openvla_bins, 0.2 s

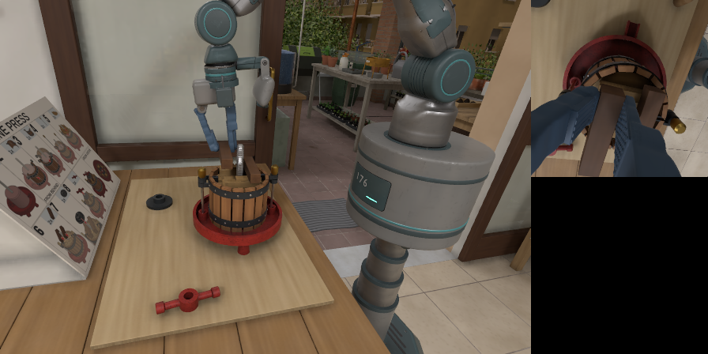R -83 -71 685, 5 89 46, 98 -14 16, 22. Base. Camera 466, 7 -89 -44

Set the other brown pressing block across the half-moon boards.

129 136 133 128 124 125 42 128 128 128
